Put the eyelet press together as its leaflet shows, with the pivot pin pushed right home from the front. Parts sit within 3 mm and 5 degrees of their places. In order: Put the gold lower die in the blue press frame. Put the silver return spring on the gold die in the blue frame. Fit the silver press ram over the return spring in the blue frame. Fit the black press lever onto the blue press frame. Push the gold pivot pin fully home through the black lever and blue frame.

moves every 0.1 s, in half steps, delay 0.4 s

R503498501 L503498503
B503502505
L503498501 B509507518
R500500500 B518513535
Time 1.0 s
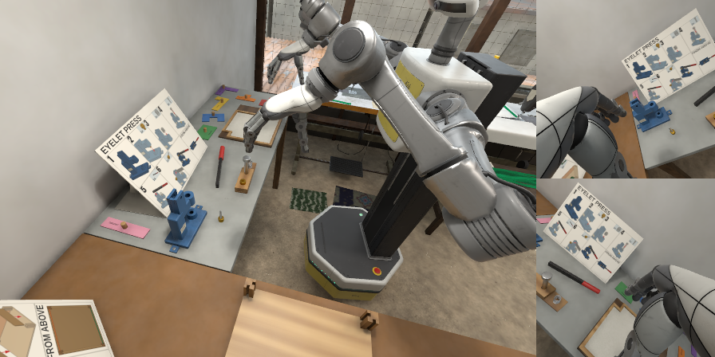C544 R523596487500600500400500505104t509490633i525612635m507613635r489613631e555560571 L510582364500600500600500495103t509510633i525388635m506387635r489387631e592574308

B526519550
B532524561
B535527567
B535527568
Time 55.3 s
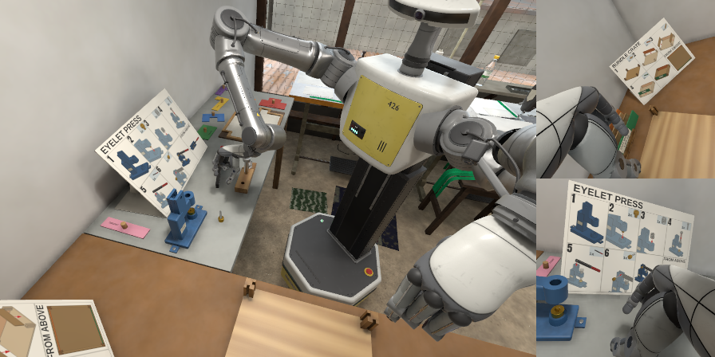C544 R470648406474594478418491557022t514524634i516578635m507546580r489544571e473550459 L550582280500600500585500552022t514476634i516422635m507453580r489457572e649574281

R520482527518478485500
R516488522513484489500
R510490516508490493500
R505494509504496494500
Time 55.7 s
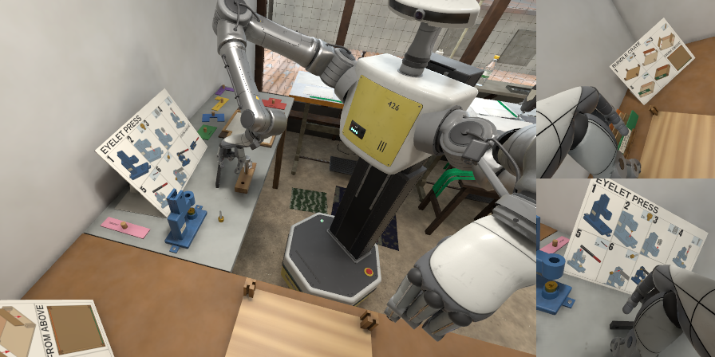C544 R476644414492599491407495537022t514524634i516578635m507546580r489544571e475541469 L550582280500600500585500552022t514476634i516422635m507453580r489457572e649574281

R501498504501498497500
hold
hold
hold
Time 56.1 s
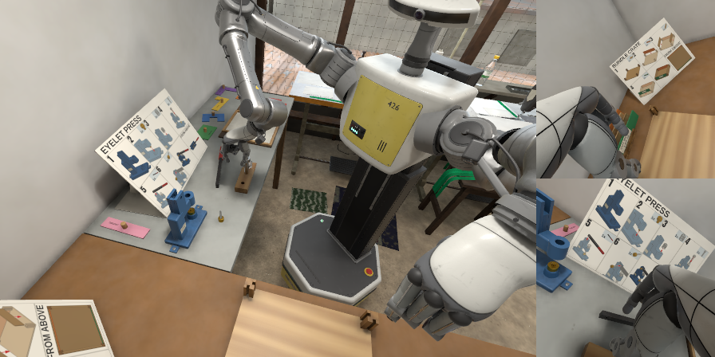C544 R479642417499600499404499527022t514524634i516578635m507546580r489544571e476539472 L550582280500600500585500552022t514476634i516422635m507453580r489457572e649574281

hold
B498500496
B494501482
B488503464
B482505449
B479506441
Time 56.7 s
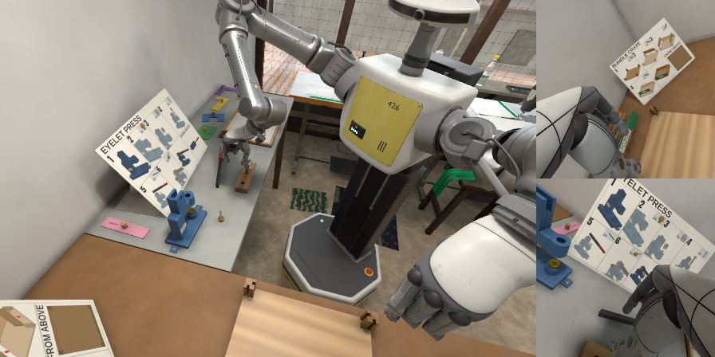C544 R479641418500600500403500526022t514524634i516578635m507546580r489544571e477539474 L550582280500600500585500552022t514476634i516422635m507453580r489457572e649574281

B480506442
B484505451
B489503467
B495501485
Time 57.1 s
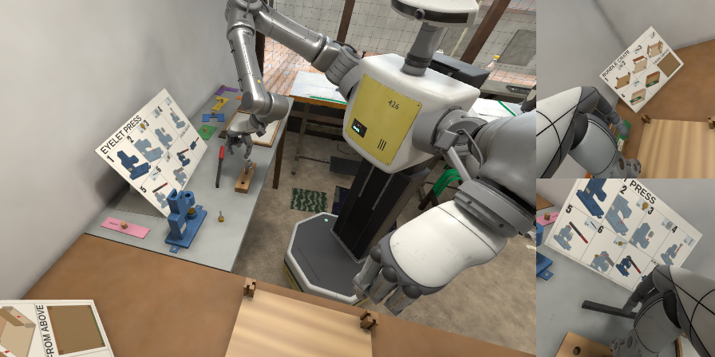C544 R484642435500600500407500537022t514524634i516578635m507546580r489544571e490539494 L538582291500600500591500542022t514476634i516422635m507453580r489457572e634574279

hold
hold
R503498503
hold
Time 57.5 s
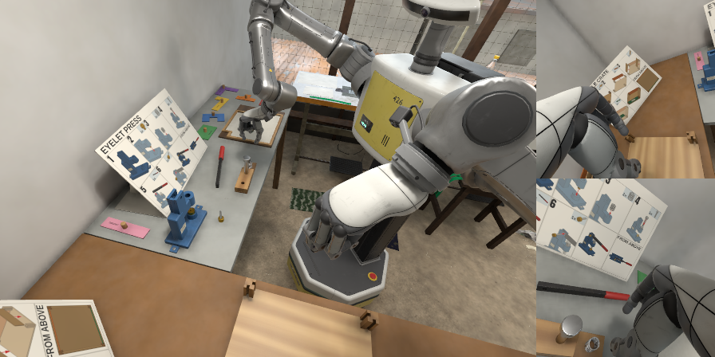C544 R491641453500600500412500548022t514524634i516578635m507546580r489544571e501539507 L527582303500600500595500531022t514476634i516422635m507453580r489457572e623574279

hold
hold
hold
R501514502
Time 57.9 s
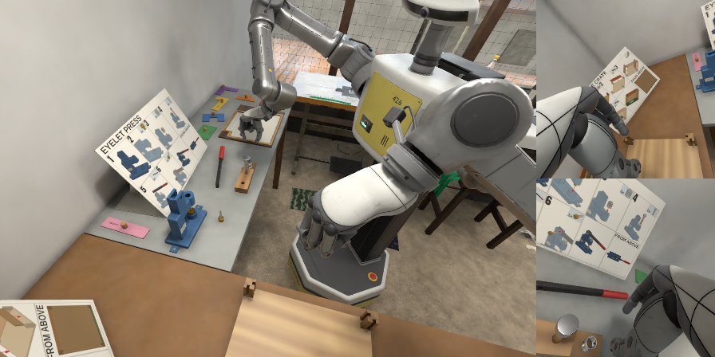C544 R491641453500600500412500548022t514524634i516578635m507546580r489544571e501539507 L526582303500600500595500531022t514476634i516422635m507453580r489457572e623574279

R503530501
R503544501
R501550502
R501552502
